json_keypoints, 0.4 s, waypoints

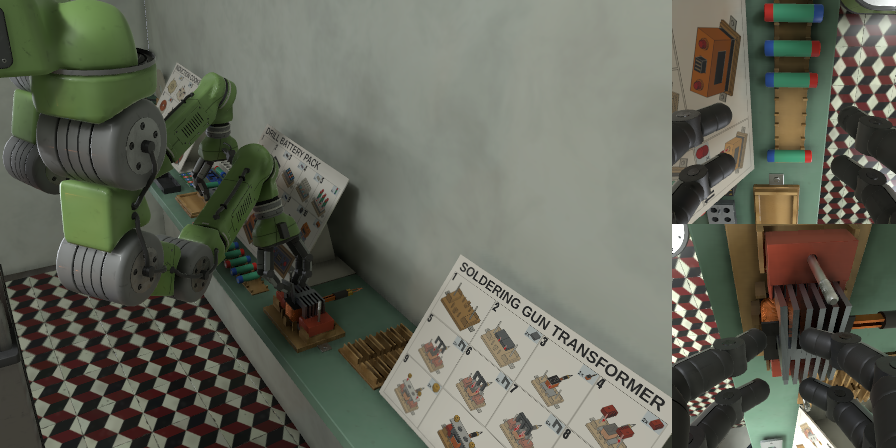R 442 -17 105, 13 -39 -91, 99 5 12, 20, tips 19 -18 147, 18 18 146, -18 18 146, -18 -18 146. L 442 370 154, 0 0 -100, -100 1 0, 66, tips 18 41 146, 18 -41 146, -18 -41 146, -18 41 147. Base. Camera -44 -915 787, 49 74 -47, 85 -52 6
{"right": {"points": [425.9, 29.5, 214.1, 422.2, -18.1, 102.2, 461.4, -16.2, 107.1], "thumb": [18.7, -17.8, 146.6], "index": [18.4, 17.8, 146.4], "middle": [-18.4, 17.6, 146.3], "ring": [-18.4, -18.1, 146.3]}, "left": {"points": [441.9, 369.4, 273.8, 399.3, 370.1, 153.8, 485.0, 369.2, 153.9], "thumb": [18.4, 41.0, 146.4], "index": [18.4, -40.7, 146.3], "middle": [-18.4, -40.9, 146.3], "ring": [-18.4, 40.9, 146.7]}, "base": [0.0, 0.0, 0.000]}

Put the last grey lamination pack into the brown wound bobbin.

{"right": {"points": [425.6, 28.9, 211.8, 427.1, -18.4, 100.4, 457.5, -17.0, 104.5], "thumb": [18.7, -12.8, 146.6], "index": [18.4, 13.8, 146.4], "middle": [-18.4, 13.6, 146.3], "ring": [-18.4, -14.1, 146.3]}, "left": {"points": [441.9, 369.1, 273.9, 398.9, 369.9, 153.9, 485.3, 369.0, 154.0], "thumb": [18.4, 41.0, 146.3], "index": [18.4, -41.4, 146.3], "middle": [-18.4, -41.3, 146.3], "ring": [-18.4, 41.3, 146.8]}}
